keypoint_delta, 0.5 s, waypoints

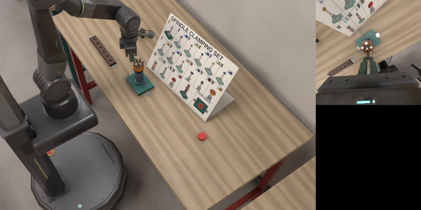R -117 1204 1041, 0 100 0, 9 0 -100, 7. Base. Camera 2249, 0 83 55, 100 0 0

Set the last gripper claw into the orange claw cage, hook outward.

R500510501502499493500499507 B500500500
